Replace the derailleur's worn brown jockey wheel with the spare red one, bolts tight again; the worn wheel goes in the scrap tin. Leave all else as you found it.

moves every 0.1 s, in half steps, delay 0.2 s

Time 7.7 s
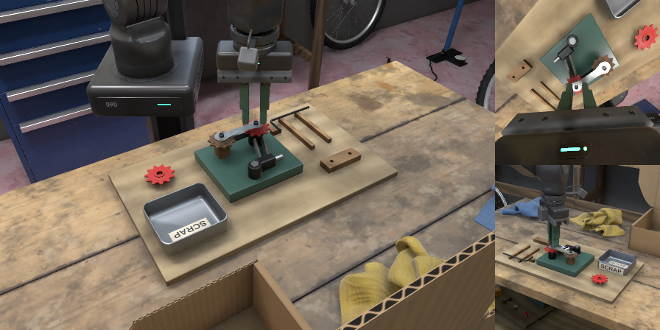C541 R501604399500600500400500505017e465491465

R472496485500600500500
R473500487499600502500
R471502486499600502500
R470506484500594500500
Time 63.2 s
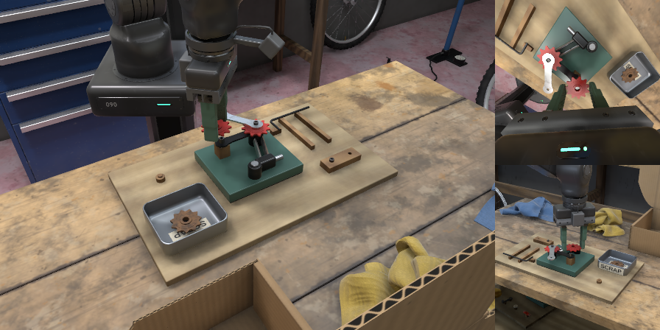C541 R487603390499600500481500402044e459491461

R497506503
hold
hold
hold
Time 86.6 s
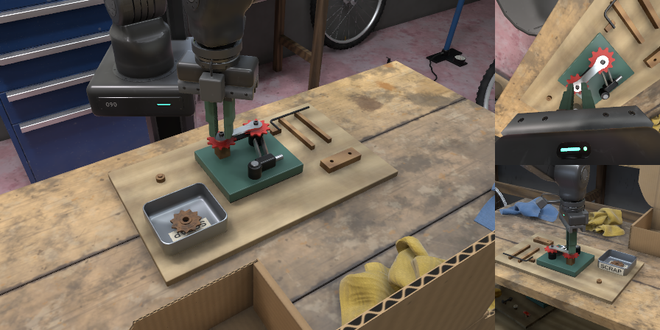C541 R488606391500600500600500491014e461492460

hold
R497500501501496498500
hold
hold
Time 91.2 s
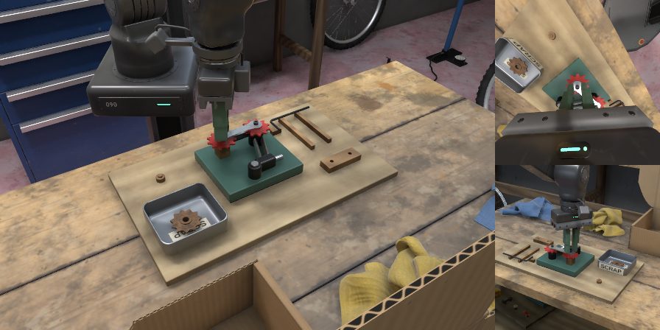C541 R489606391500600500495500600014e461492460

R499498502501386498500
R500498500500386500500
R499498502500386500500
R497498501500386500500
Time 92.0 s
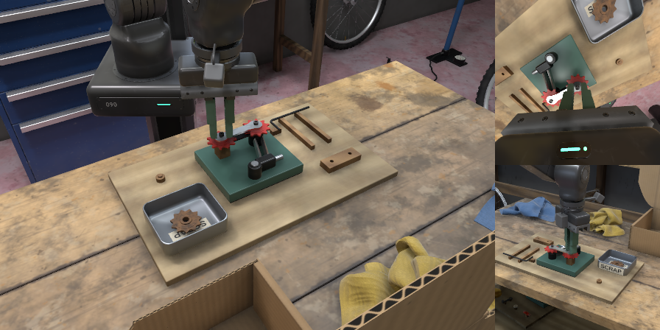C541 R488606391500600500402500478014e461492460

R497498501500386500500
R499498502500386500500
R499500502500386500500
R497500501501386498500
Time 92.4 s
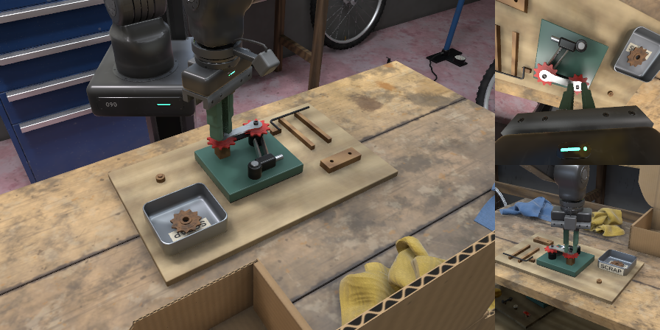C541 R488606391500600500454500411014e461492460

R497498501501386498500
R499498502500388500500
R499498502498388499500
R499498502498386499500
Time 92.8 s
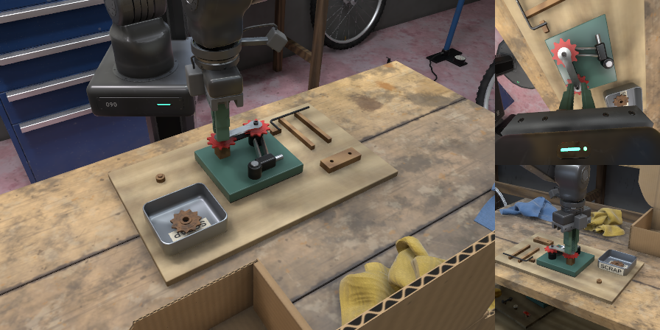C541 R488606391500600501539500408014e461492460

R497498501500386500500
R497498501500386500500
R497498501500386500500
R499498502500412500500
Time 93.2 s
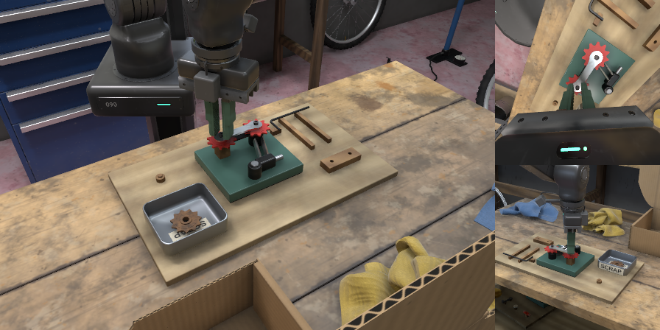C541 R488606391500600500595500470014e461492460

R499500502500458500500
hold
hold
hold
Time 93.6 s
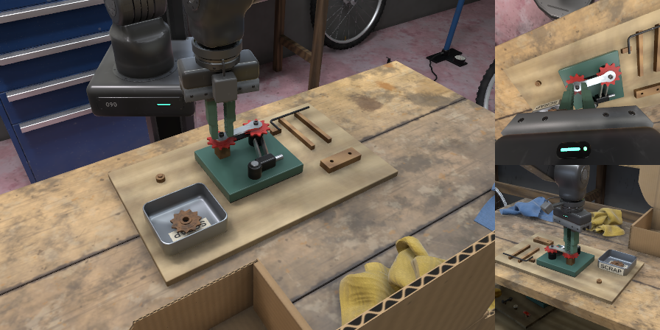C541 R488606391500600500595500531013e461492460

R499498502500500500486
hold
hold
hold
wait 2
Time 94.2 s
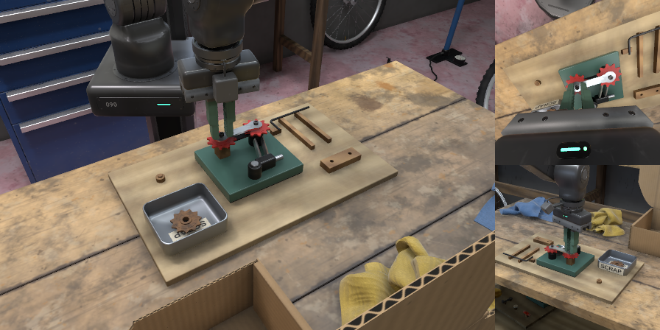C541 R488606391499600500595500531007e461492460

R499498502498526499500
R499498502498572499500
R499498502501604498500
R499498502501612498500
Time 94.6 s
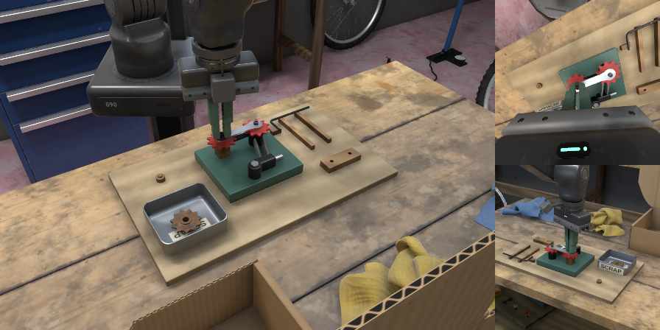C541 R488606391500600500599500516007e461492460

R499498502500614500500
R499498502500614500500
R499498502500614500500
R499498502500614500500
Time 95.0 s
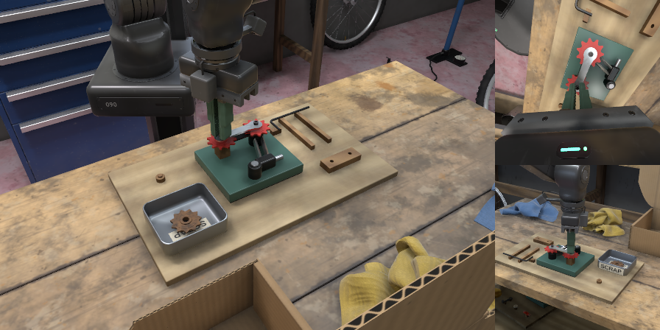C541 R488606391500600500576500436007e461492460

R499498502500614500500
R499498502500614500500
R499498502500614500500
R499498502500614500500
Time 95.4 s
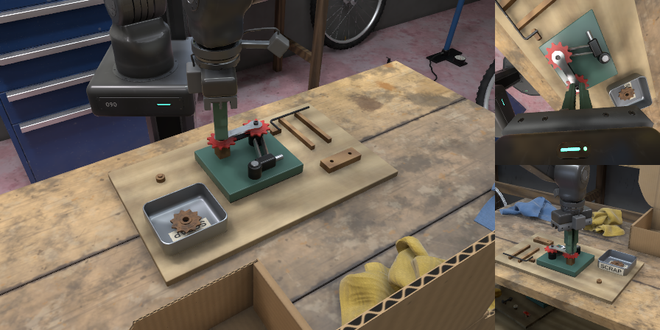C541 R488606391500600500500500400007e461492460

R499498502500614500500
R499498502500614500500
R499498502498614499500
R499498502498614499500
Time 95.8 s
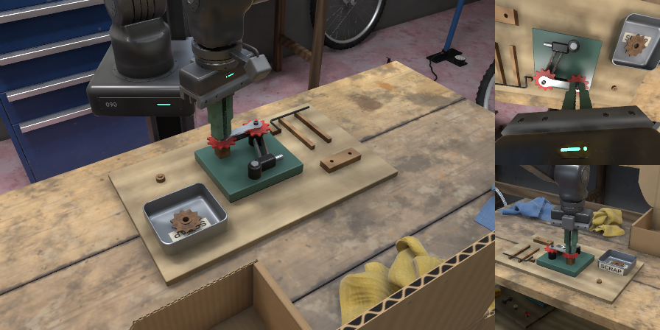C541 R488606391500600500423500436007e461492460

R499498502500614500500
R499498502500612500500
R499498502500612500500
R499498502500614500500
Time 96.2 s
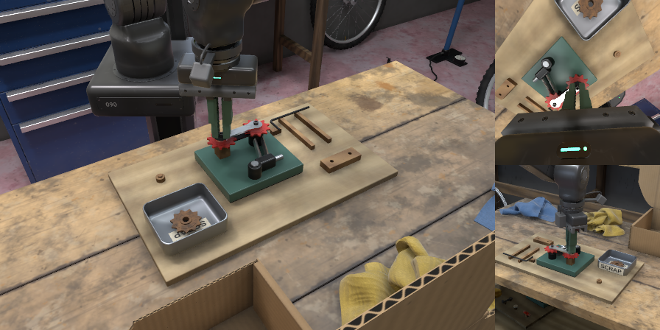C541 R488606391500600500400500507007e461492460

R497498501498614499500
R497498501498614499500
R497498501500614500500
R499498502500614500500
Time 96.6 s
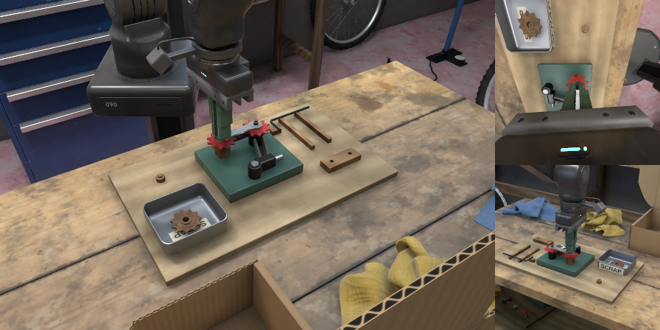C541 R488606391500600500450500587007e461492460

R499498502498588499500
R499498502498542499500
hold
hold
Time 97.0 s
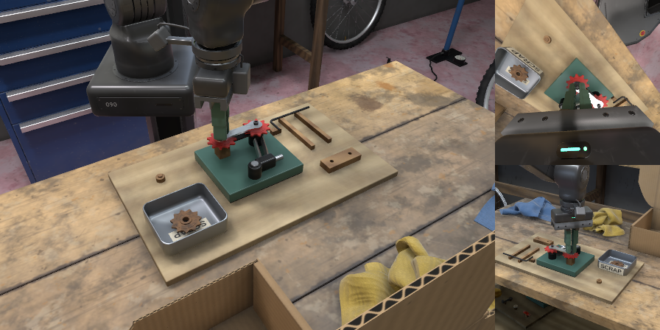C541 R488606391500600500516500599007e461492460

R497498501500500500510
R497498501500500500507
hold
hold
R499498504500492500500
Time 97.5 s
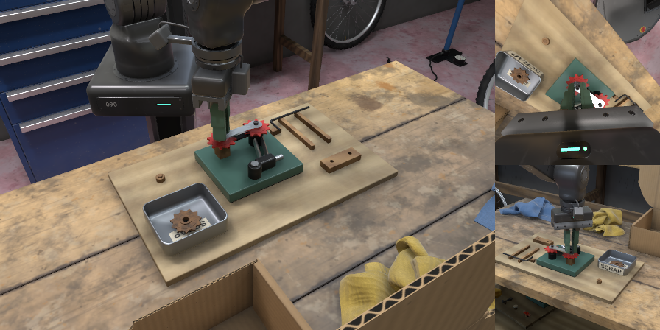C541 R488606391500600500521500598010e461492460

R499498504500452500500
R499498502500408500500
R499498502500390500500
R497500501500386500500
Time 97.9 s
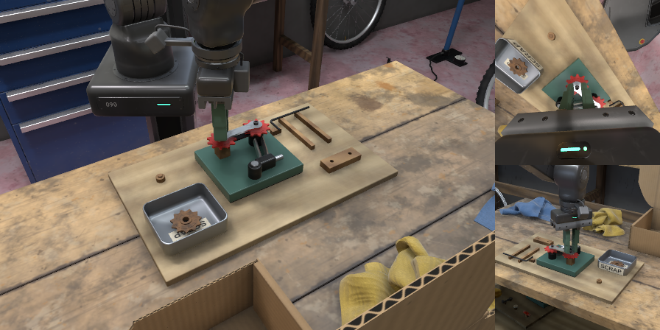C541 R488606391500600500495500600014e461492460

R497500501500386500500
R497498501500386500500
R499498502500386500500
R499498502500386500500
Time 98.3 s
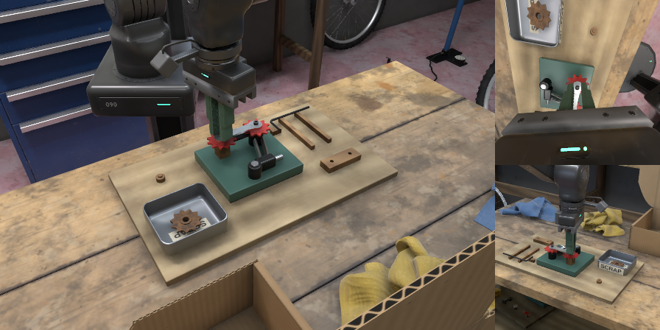C541 R488606391500600500421500561014e461492460

R499498502500386500500
R497498501500386500500
R497498501500386500500
R499498502500386500500
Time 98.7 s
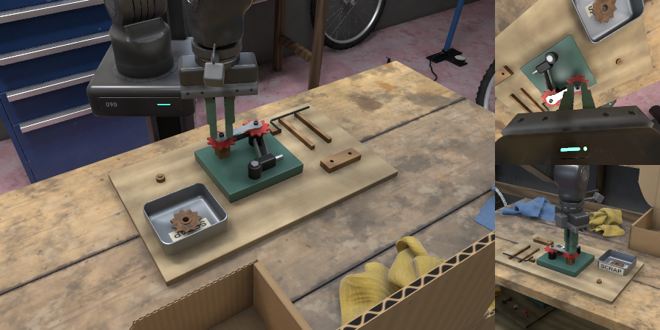C541 R488606391500600500402500478014e461491460

R499498502500386500500
R499500502500386500500
R497500501500386500500
R497498501500386500500
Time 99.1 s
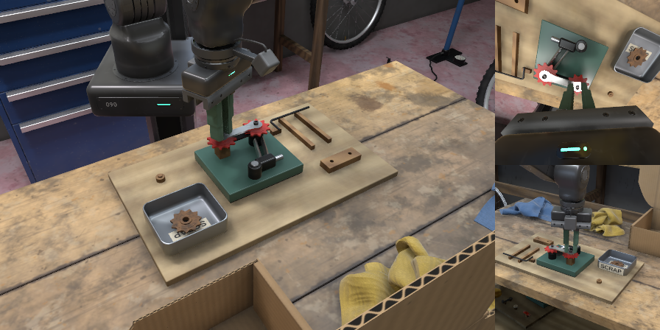C541 R488606391500600500454500411014e461492460

R499498504500388500500
R499498504500388500500
R499498502500386500500
R497498501498386499500
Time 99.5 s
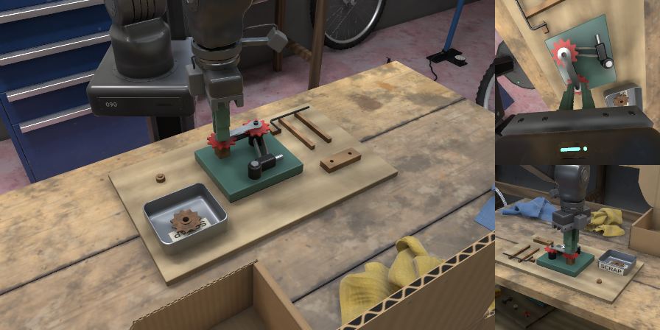C541 R488606391500600500528500404014e461492460

R497498501498386499500
R497498501500386500500
R499498502500386500500
R499500502500394500500
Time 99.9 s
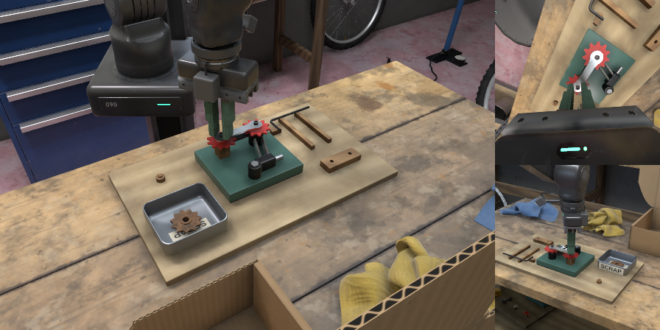C541 R488606391500600500595500470014e461491460

R499498502500434500500
hold
hold
hold
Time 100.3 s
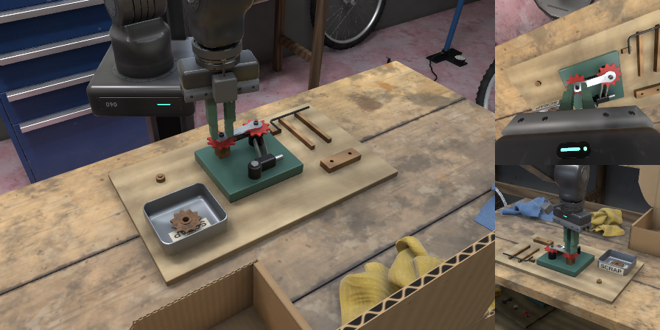C541 R488606391500600500595500530014e461492460

R497500501500500500486
hold
hold
hold
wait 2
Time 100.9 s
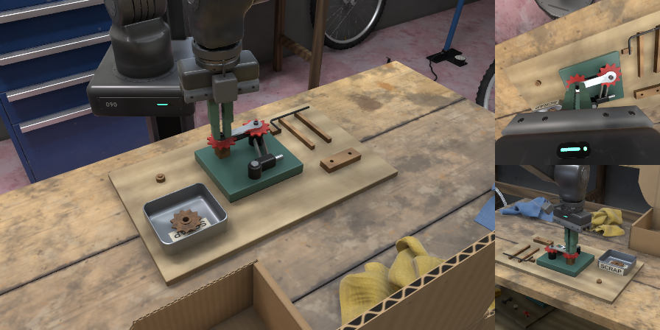C541 R488606391500600500595500531007e461492460

R499498504500526500500
R499498504500572500500
R499498504500604500500
R499498504500612500500
R499498502500614500500
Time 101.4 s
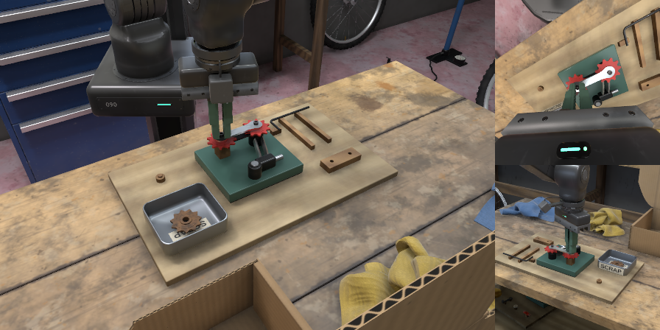C541 R488606391500600500600500506006e461492460

R499498502500614500500
R499498502498614499500
R499498502498614499500
R499498502500614500500
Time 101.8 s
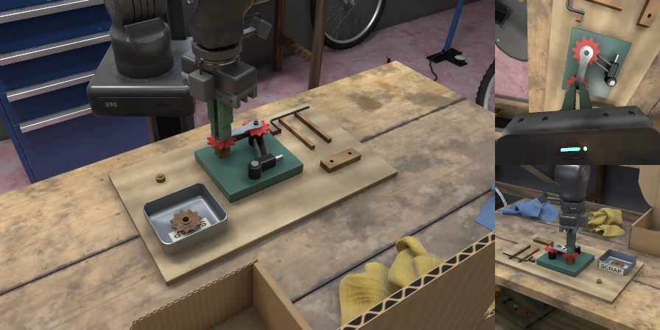C541 R488606391500600500569501427006e461492460

R499498502500614500500
R499498502500614500500
R499498502500612500500
R499498502500612500500
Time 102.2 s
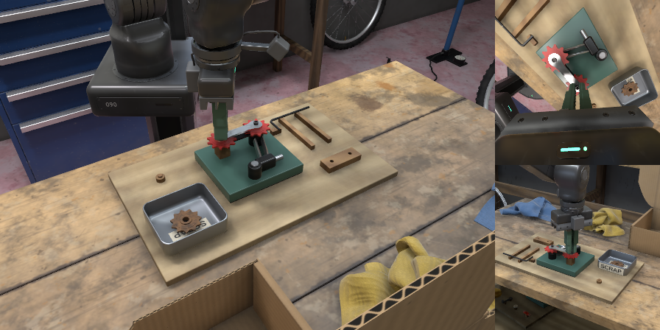C541 R488606391500600500489500401007e461492460

R499498502500614500500
R499498502498614499500
R499498502498614499500
R499498502500614500500
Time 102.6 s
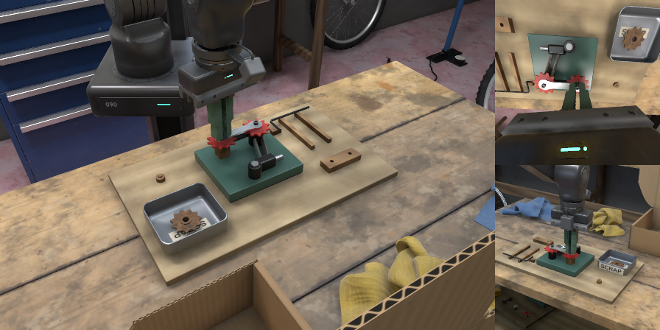C541 R488606391499600500417500444006e461492460

R497498501500614500500
R497498501498614499500
R497498501498614499500
R497498501500614500500
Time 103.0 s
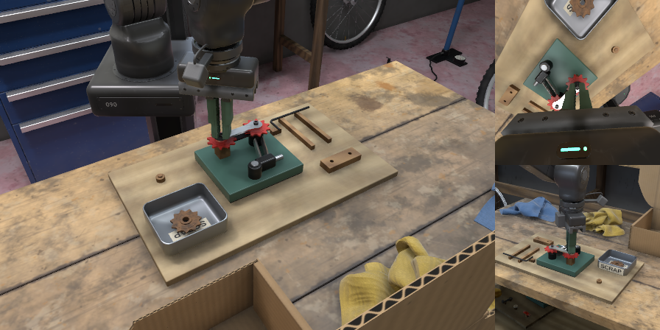C541 R488606391499600500404499528006e461492460

R497498501500614500500
R497498501498614499500
R497498501498614499500
R497498501500588500500
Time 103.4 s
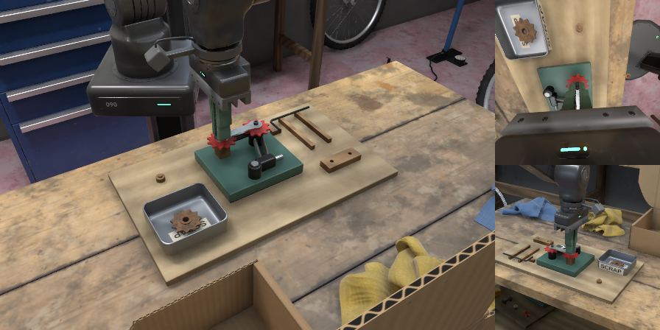C541 R488606391500600500460499592006e461492460

R497498501500542500500
hold
hold
R497498501500500500510
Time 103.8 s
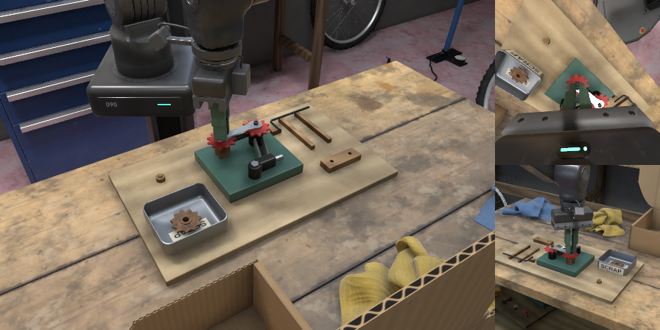C541 R488606391500600500521500598006e461492460

R497498501500500500507
hold
hold
R499498504500492500500
R499498504500450500500
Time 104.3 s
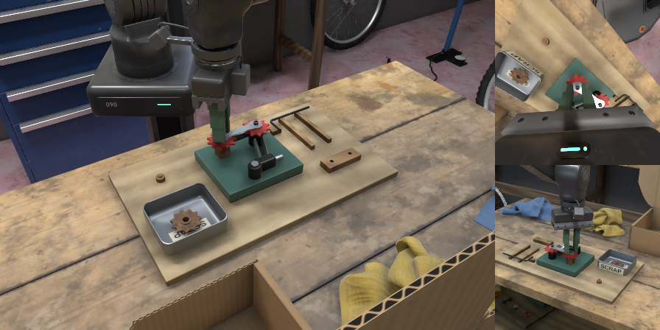C541 R488606391500600500521500598016e461492460

R499498502500408500500
R499498502500390500500
R499500502500386500500
R497500501500386500500
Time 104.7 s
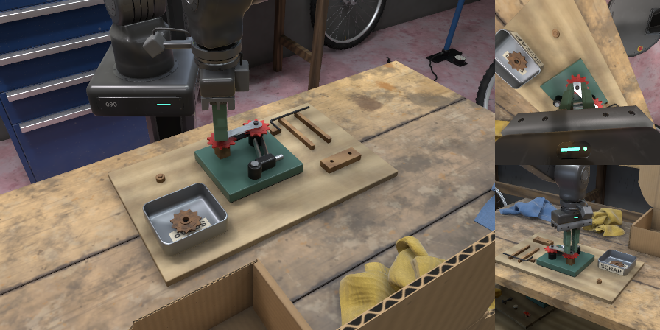C541 R488606391500600500485500599013e461492460

R497498501500386500500
R497498501500386500500
R499498502501386498500
R499498502501386498500
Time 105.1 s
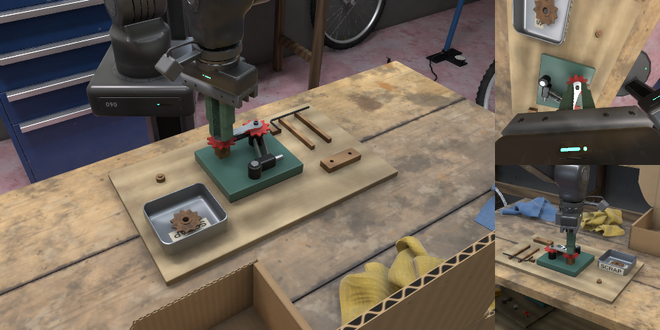C541 R488606391499600500414499552013e461492460

R497498501500386500500
R497498503500386500500
R499500504500388500500
R499500502498388499500
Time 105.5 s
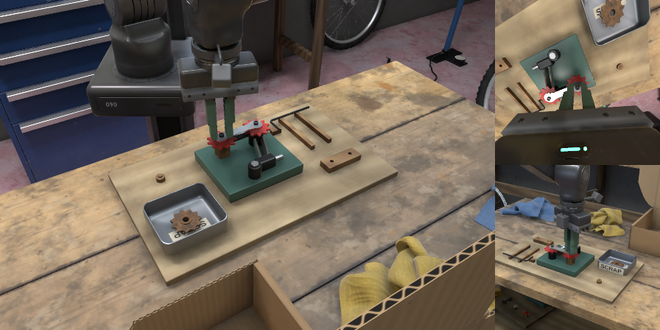C541 R488606391500600500405500467013e461492460

R499498502500386500500
R497498501500386500500
R497498501500386500500
R499498502500386500500
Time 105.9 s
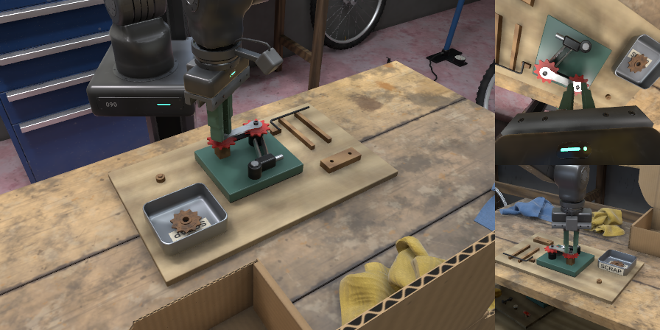C541 R488606391500600500464500407013e461492460

R499498502500386500500
R499500502500386500500
R497498501500386500500
R497498501501386498500
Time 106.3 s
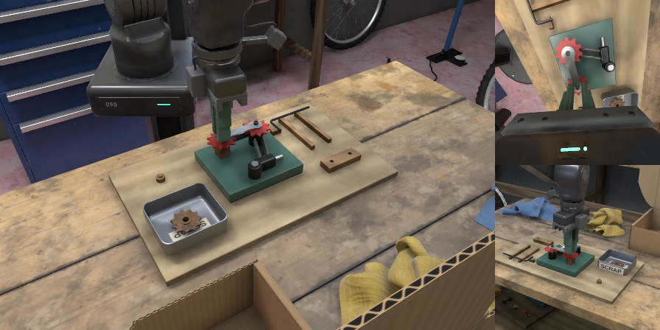C541 R488606391500600500548500412013e461492460

R497498501501386498500
R499498502498386499500
R499498502498394499500
R499498502500436500500
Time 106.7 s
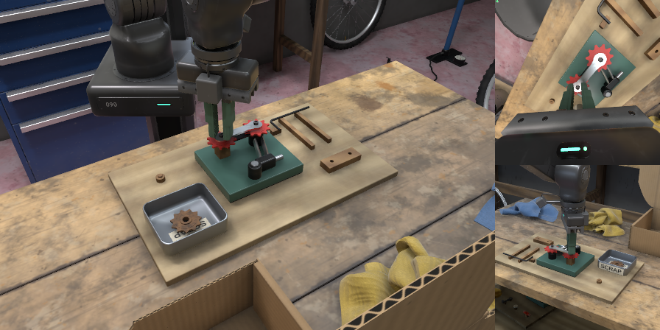C541 R488606391500600501598500481013e461492460

R497500501500478500500
hold
hold
R499498502500502500486
